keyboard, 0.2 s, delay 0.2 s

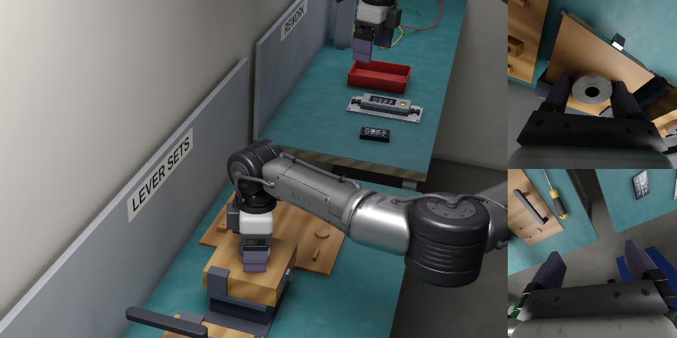R 269 547 1375, 0 100 0, 55 0 84, 94. L 21 747 927, 0 100 0, 3 0 -100, 65. Camera 861, 1 53 85, 100 -3 0

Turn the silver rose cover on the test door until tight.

L> q21
